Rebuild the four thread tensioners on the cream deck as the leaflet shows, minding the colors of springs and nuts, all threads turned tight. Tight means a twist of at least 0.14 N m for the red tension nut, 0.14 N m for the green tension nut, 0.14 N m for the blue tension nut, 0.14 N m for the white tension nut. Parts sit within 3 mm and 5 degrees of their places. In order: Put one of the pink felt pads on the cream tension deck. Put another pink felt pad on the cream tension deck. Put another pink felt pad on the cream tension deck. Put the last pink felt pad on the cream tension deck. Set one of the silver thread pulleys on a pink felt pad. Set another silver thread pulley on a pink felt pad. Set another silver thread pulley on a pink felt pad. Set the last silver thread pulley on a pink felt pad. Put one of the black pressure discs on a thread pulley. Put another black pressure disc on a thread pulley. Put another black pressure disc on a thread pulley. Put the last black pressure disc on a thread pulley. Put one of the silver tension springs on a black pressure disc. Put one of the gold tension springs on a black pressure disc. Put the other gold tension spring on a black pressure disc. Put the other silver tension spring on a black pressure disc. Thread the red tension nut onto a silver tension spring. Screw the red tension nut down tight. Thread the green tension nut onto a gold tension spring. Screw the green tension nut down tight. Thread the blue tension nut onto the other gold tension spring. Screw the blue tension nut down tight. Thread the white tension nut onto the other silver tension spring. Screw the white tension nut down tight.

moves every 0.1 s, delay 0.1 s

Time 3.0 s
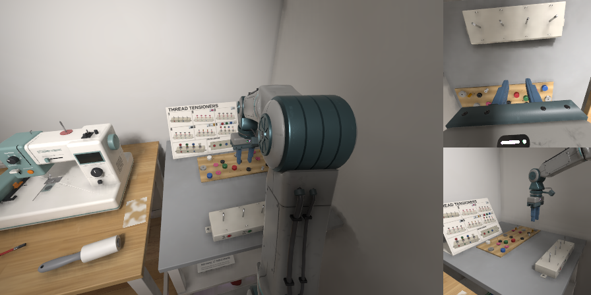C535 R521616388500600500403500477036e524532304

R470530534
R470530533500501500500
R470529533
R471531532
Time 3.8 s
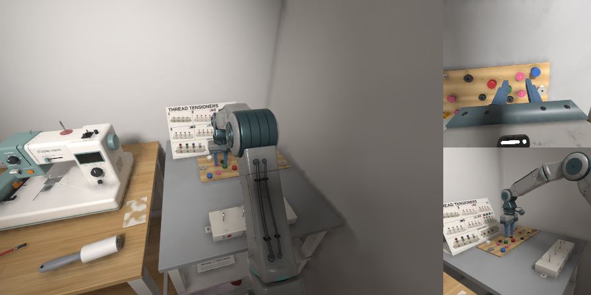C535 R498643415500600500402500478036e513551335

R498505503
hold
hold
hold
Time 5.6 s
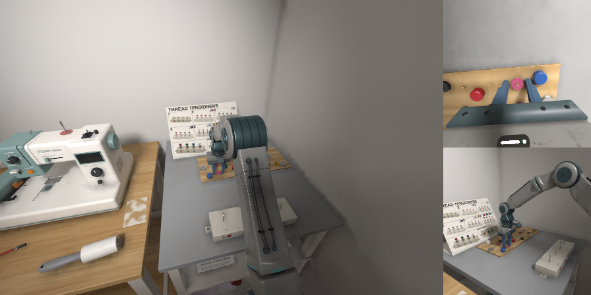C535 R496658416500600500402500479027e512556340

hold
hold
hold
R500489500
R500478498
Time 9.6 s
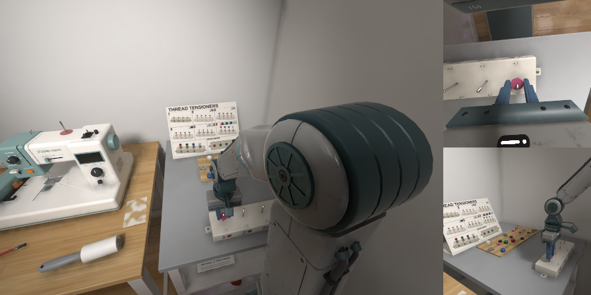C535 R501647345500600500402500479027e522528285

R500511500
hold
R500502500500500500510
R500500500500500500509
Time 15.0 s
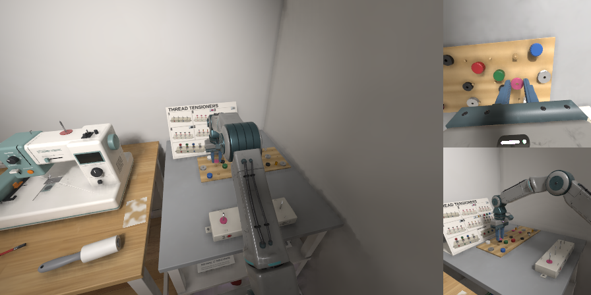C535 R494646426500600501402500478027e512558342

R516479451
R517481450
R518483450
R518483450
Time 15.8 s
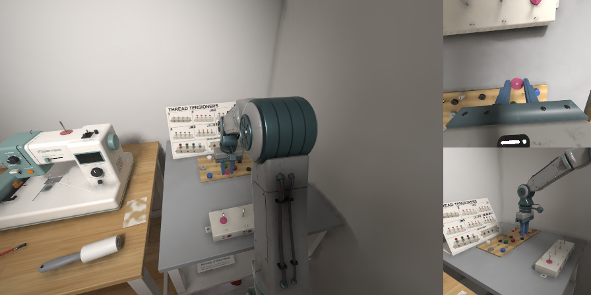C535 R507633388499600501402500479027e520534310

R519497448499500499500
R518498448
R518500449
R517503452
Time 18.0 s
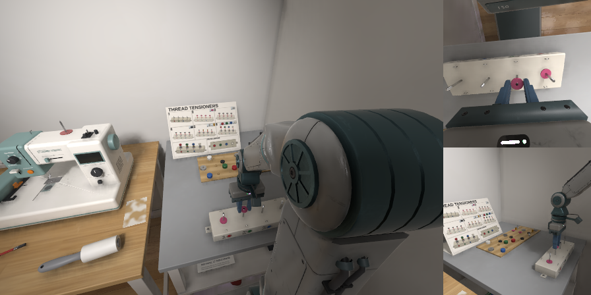C535 R520640349500600500402500479027e525527280

R500517500
R500522500
R500520500
R500516500
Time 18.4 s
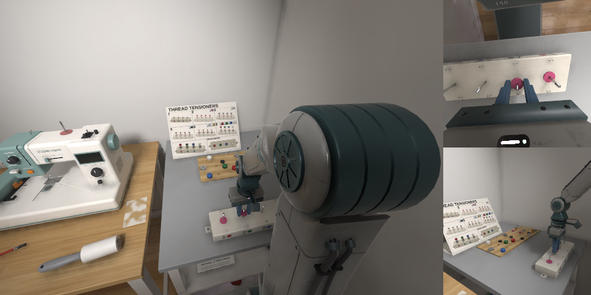C535 R520648349500600500402500479027e525528286

R500511501
hold
R500502500500500500510
R500500500501500500509
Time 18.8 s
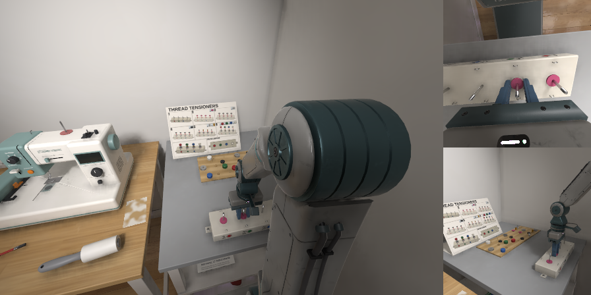C535 R520651349500600500402500479035e524528289

hold
hold
hold
hold
R500481500
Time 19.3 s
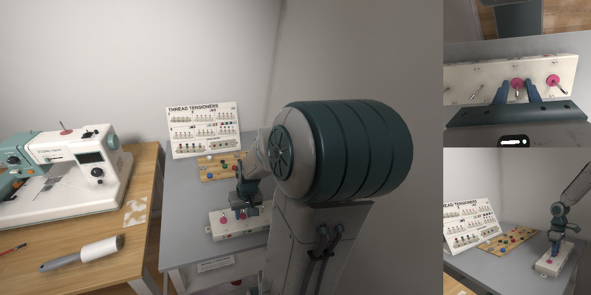C535 R520651349500600500402500479036e524528288

R500464501
R502459505
R504468513
R509479529
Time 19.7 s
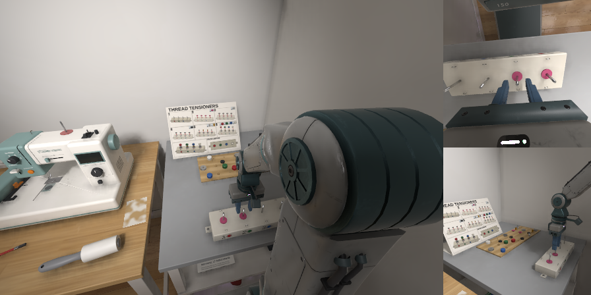C535 R520638351500600501402500479036e525527279

R514488543
R517496553
R518500556
R519501556
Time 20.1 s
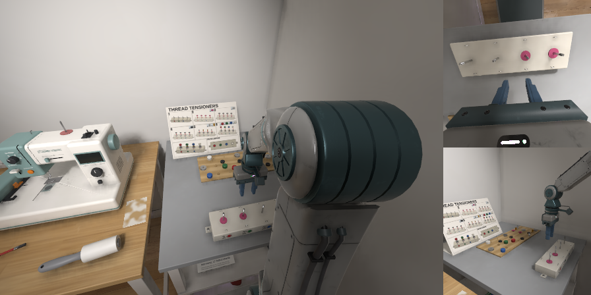C535 R526634368500600500402500479036e525530295

R519501556
R518502556
R518503556
R518505557
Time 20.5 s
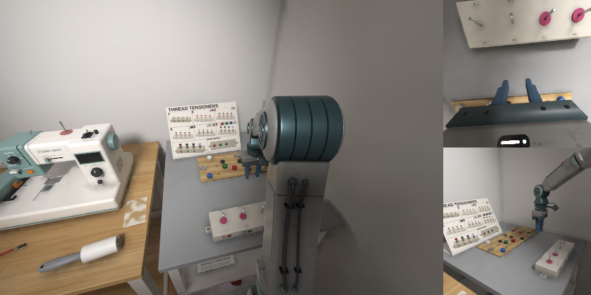C535 R534634391500600500402500479036e526537315

R519508556
R518511555
R518512555501500501500
R518513555
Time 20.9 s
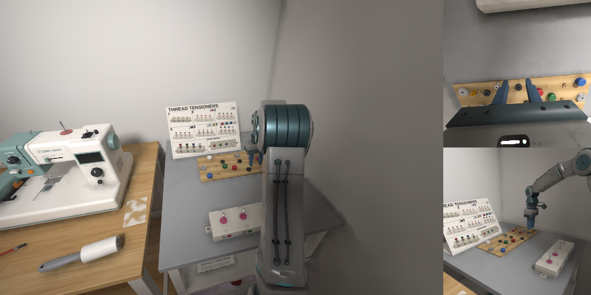C535 R542638414500600500402500478036e529550335

R519513555
R518515554
R516517551
R513521539
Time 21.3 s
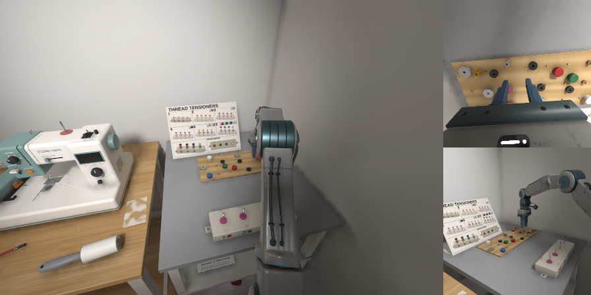C535 R549643436500600500402500478036e535571353

R509521527
R504513514
R501505505
hold
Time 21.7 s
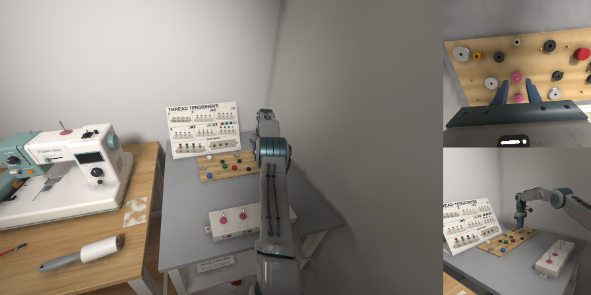C535 R553650445500600500402500478036e537582359

hold
hold
hold
hold
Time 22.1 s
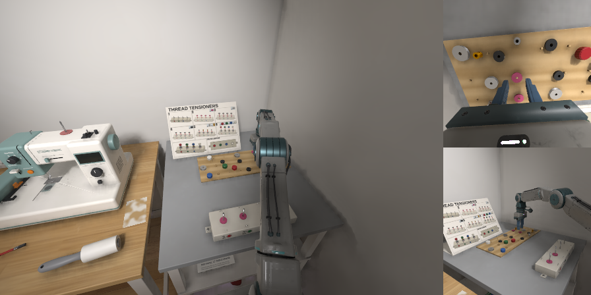C535 R553650445500600500402500478036e537582359

R500509500
R500517499
R500520499
R500515500
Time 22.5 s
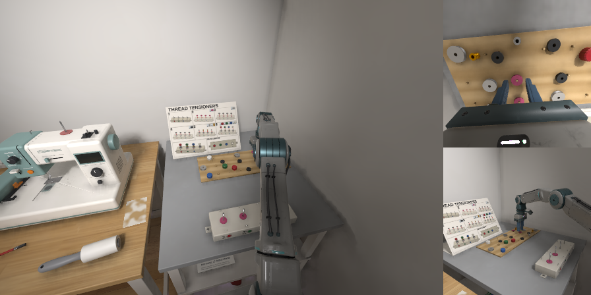C535 R553655445500600500402500478036e537583359

R500509500
hold
hold
R500500500500500500464
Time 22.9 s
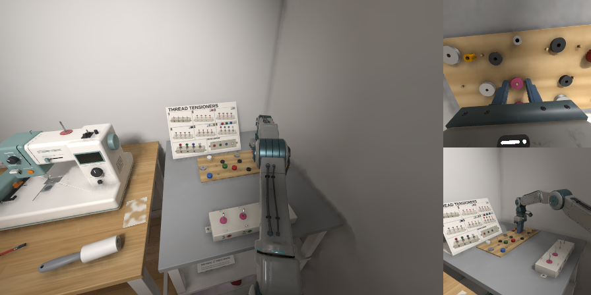C535 R553658445500600500402500478036e537584360

R500500500
hold
hold
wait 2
R500488500
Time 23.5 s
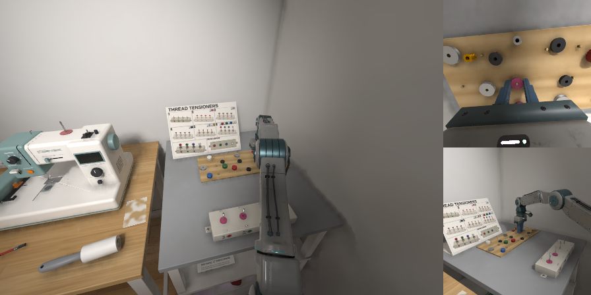C535 R553658445500600500402500478027e537584360

R500477498
R498469487
R496470474
R494471461
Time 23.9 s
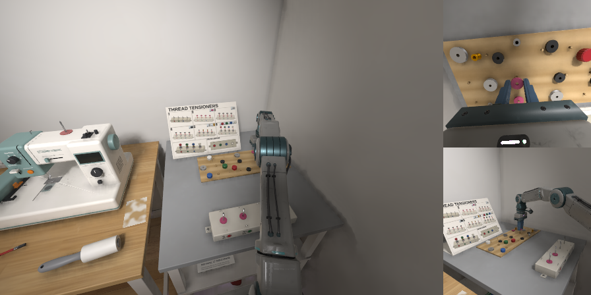C535 R552649442500600501402500478027e536574354

R493475451
R492478446499500500500
R492480444
R492481444
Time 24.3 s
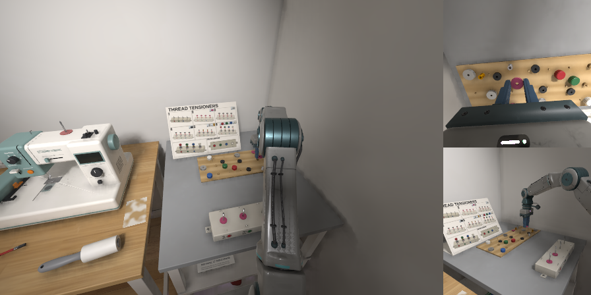C535 R550640425500600501402500478027e533556342

R492483444
R492486443
R492491443
R492494442499500499500
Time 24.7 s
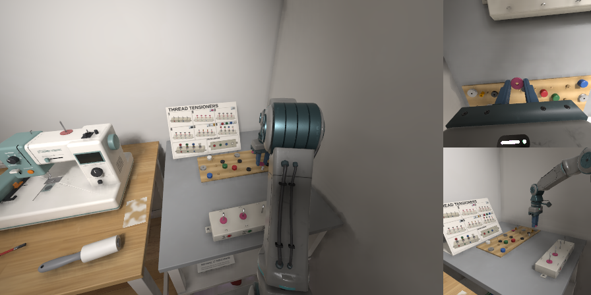C535 R546633399500600501402500478027e530538317

R492497442
R493498442
R493499442
R493501443
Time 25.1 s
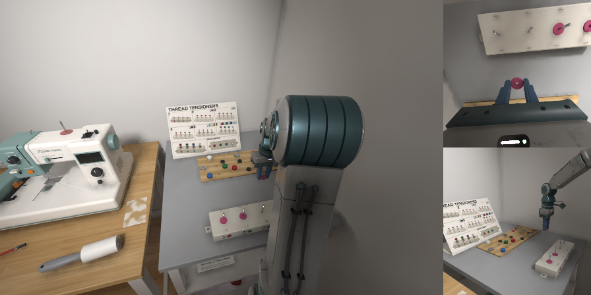C535 R542631375500600501402501478027e528530296

R493504446
R494510458
R496514471
R498511486
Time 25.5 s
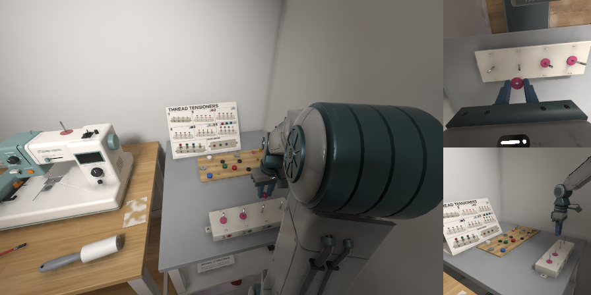C535 R539634356500600501402500479027e527527282

hold
hold
hold
hold
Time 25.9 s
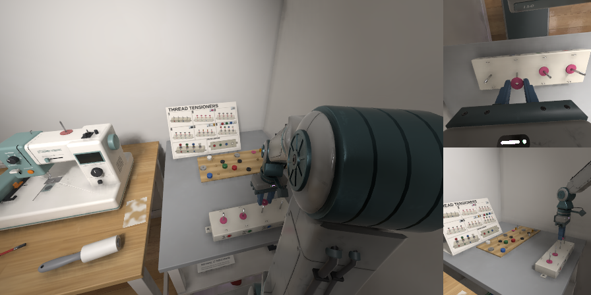C535 R539636353500600500402500478027e527527281

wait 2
R500506500
R500511500
R500512500
R500509500
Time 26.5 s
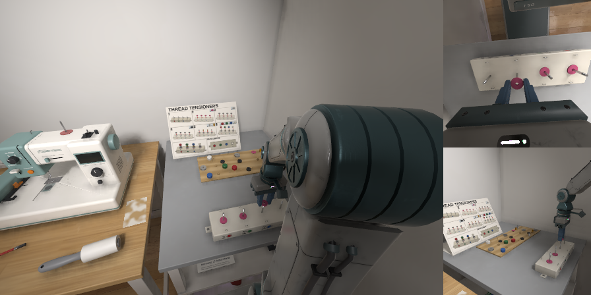C535 R539638354500600500402500478027e527528283

hold
R500502500
hold
hold
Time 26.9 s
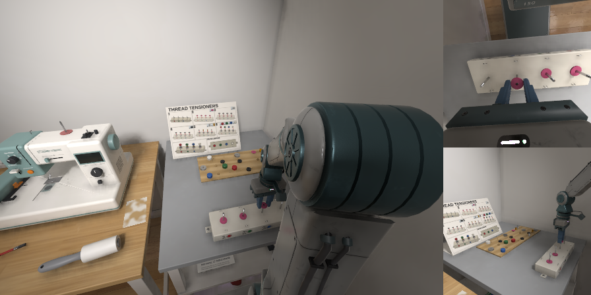C535 R539640353500600500402500478027e527528285

R500508500
R500517500
R500522500
R500520500
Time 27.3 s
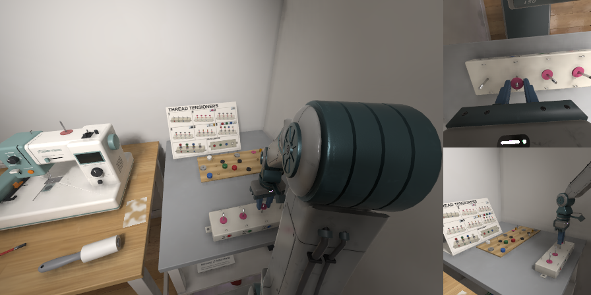C535 R539645353500600500402500478027e528528289

R500515500
R500511500
R500506500
R500502500500500500510
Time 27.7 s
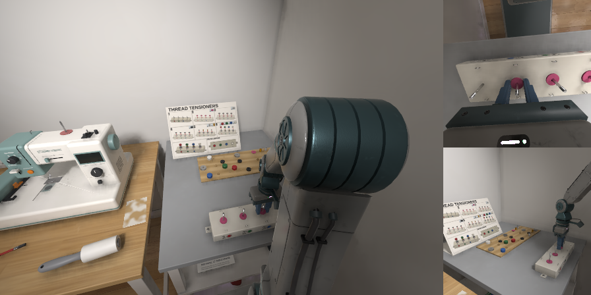C535 R539651353500600500402500478027e528529293

R500500500500500500509
hold
hold
hold
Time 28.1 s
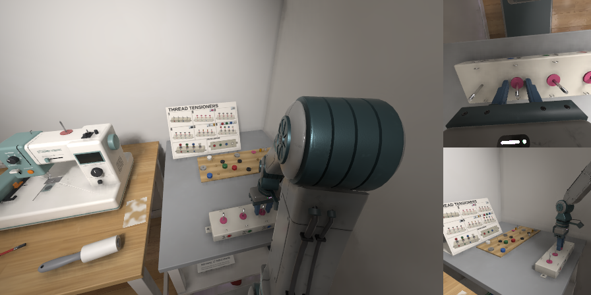C535 R539651353500600500402500478036e528529293

hold
R500482500
R500465501
R500460503
R501468510
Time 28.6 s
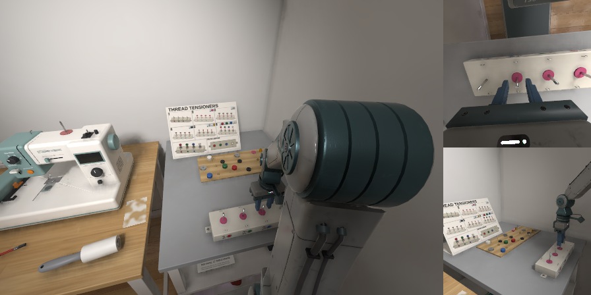C535 R539640354500600500402500478036e527528285

R502478527501500500500
R503487542502500501500
R504495552503500501500
R505500556504500501500
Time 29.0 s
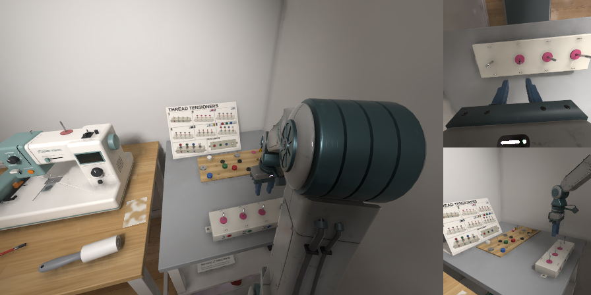C535 R540634369499600503402500479036e528529293

R505501557505500501500
R504502557505500501500
R504502558505500501500
R505503557505500501500
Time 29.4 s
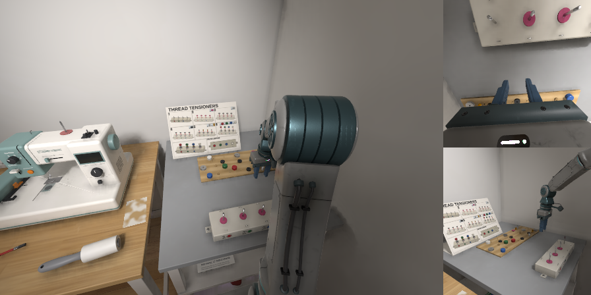C535 R542634392498600508402500478036e529535310

R505503557504500501500
R505504557504500501500
R505507557505500501500
R505509557505500501500
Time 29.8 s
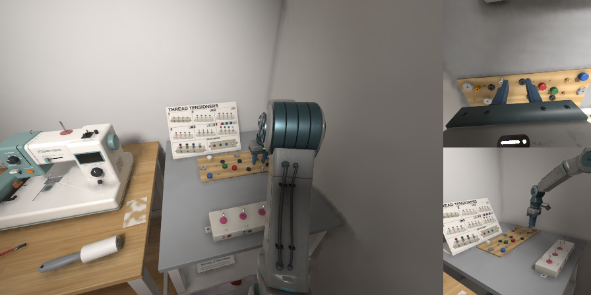C535 R545636415497599514402500478036e531544327

R505510556505500501500
R505510557505500501500
R505511556505501501500
R505511556505501501500
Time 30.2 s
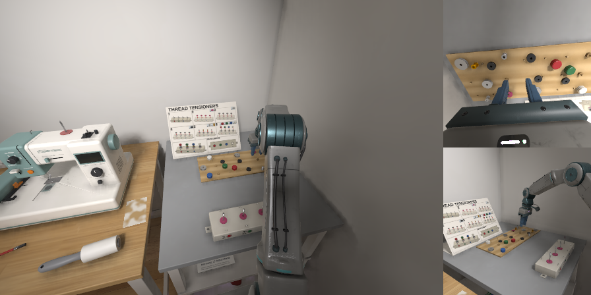C535 R547640435496598518402500478036e533554340

R505513555505500501500
R505515552505500501500
R504519541
R503519528502500501500
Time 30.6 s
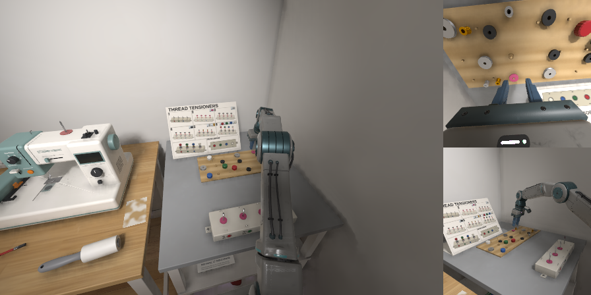C535 R548645457495597524402500478036e536574355

R502513514
hold
hold
hold
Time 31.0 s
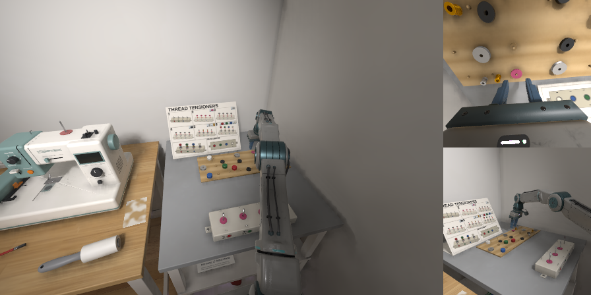C535 R549650462494597525402500478036e538586361

hold
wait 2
R500509500
R501517500
R500520500
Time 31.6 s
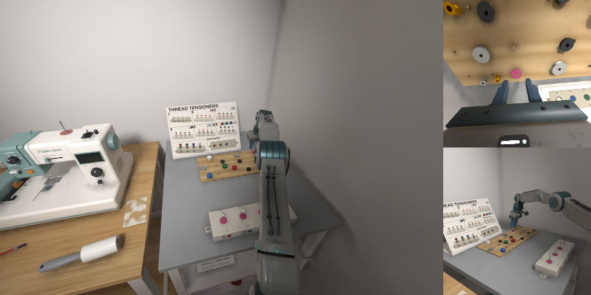C535 R549651462494597525402500478036e538586361

R500515500
R500508500
hold
hold
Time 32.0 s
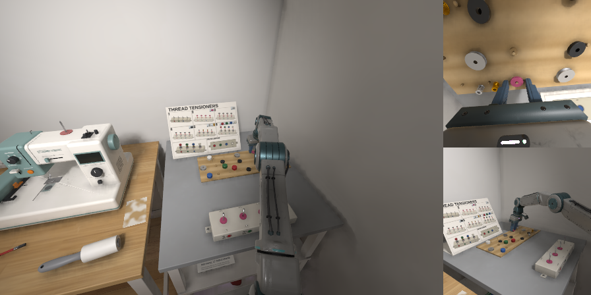C535 R549657462494597525402500478036e538588361

R500499500500500500464
hold
R500500500
hold
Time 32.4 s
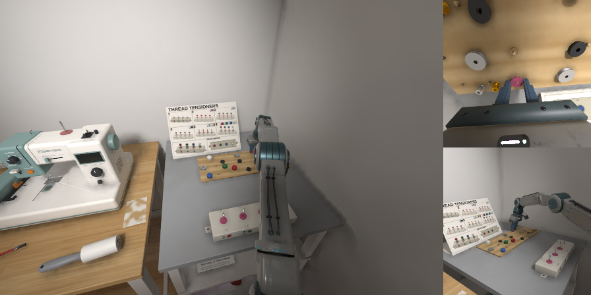C535 R549657462494597525402500478027e538588361

hold
hold
R500489500
R500477498
R501469487
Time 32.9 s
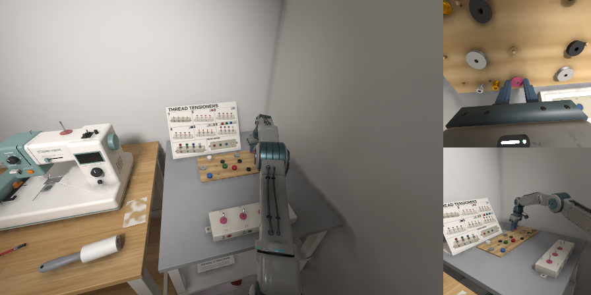C535 R549655462494597525402500478027e538588361

R502471474
R503474460
R504477450
R504480445
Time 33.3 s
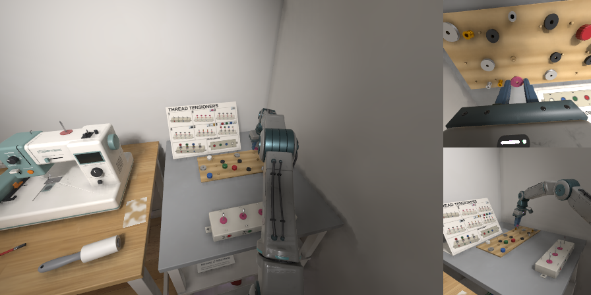C535 R550642447494596526402500478027e537565348

R505482444
R505484444
R506485444
R505486443
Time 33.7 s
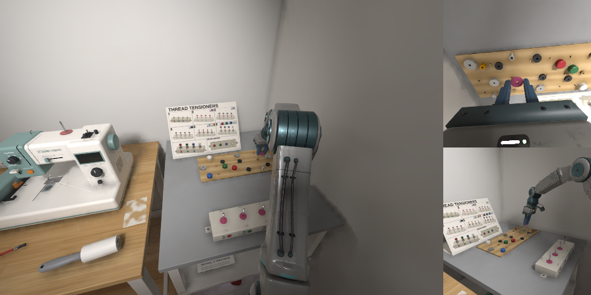C535 R552635425494596526402500478027e537546330

R506488443499500499500
R506491443
R506495443
R506498443
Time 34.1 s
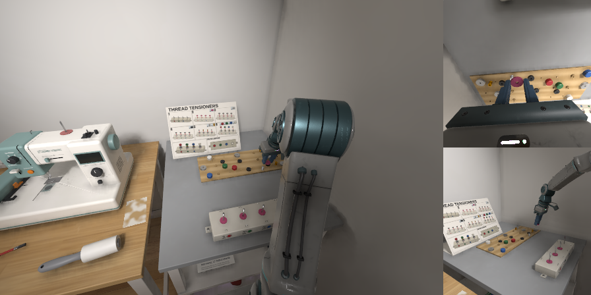C535 R554631401495597526402500478027e535535310

R506498442
R506498442
R506499442
R506501444
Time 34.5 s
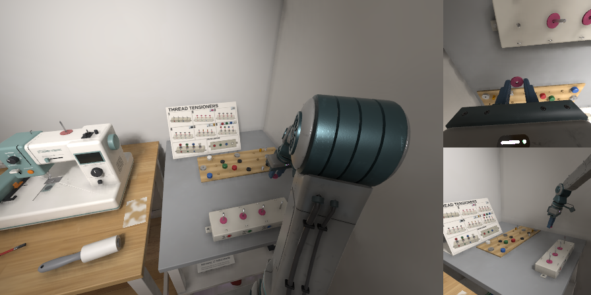C535 R556631377495596526402500478027e532529292

R505504447
R504509458
R503513471
R502511486
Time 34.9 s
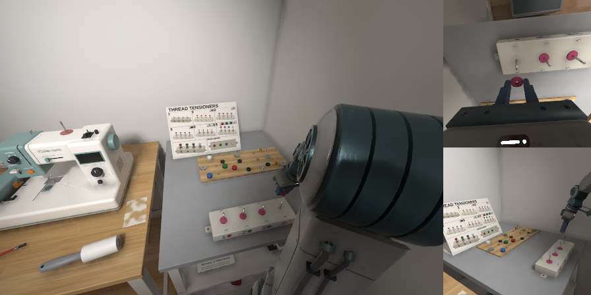C535 R558634360494597525402500478027e529527280

hold
hold
hold
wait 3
R500506499
